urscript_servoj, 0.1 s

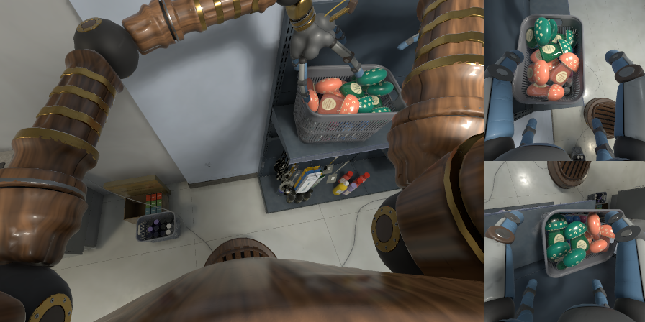R joints 23 105 108 64 74 105 59, 576 -740 1445, 5 41 -91, 77 56 30, 195, tips 0 -110 179, 109 0 179, 0 109 179, -109 0 179. L joints -2 89 -83 80 -83 62 -62, 617 -384 1460, -7 -58 -81, -77 -49 41, 195, tips 0 110 179, 110 0 179, 0 -110 179, -109 0 179. Torso joints 672. Camera 104 -17 1897, 46 -8 -88, -18 -98 0
servoj([0.4088, 1.8411, 1.8928, 1.1115, 1.2914, 1.8294, 1.0285]) # right
rq_move(0) # right
set_thumb([0.000, -0.110, 0.179]) # right
set_index([0.109, 0.000, 0.179]) # right
set_middle([0.000, 0.109, 0.179]) # right
set_ring([-0.109, 0.000, 0.179]) # right
servoj([-0.0339, 1.5510, -1.4465, 1.3953, -1.4464, 1.0813, -1.0777]) # left
rq_move(0) # left
set_thumb([0.000, 0.110, 0.179]) # left
set_index([0.110, 0.000, 0.179]) # left
set_middle([0.000, -0.110, 0.179]) # left
set_ring([-0.109, 0.000, 0.179]) # left
set_torso([0.672])

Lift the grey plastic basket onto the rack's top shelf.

servoj([0.4028, 1.8451, 1.8903, 1.1229, 1.2889, 1.8298, 1.0245]) # right
set_thumb([0.000, -0.109, 0.179]) # right
servoj([-0.0297, 1.5521, -1.4467, 1.4044, -1.4470, 1.0810, -1.0727]) # left
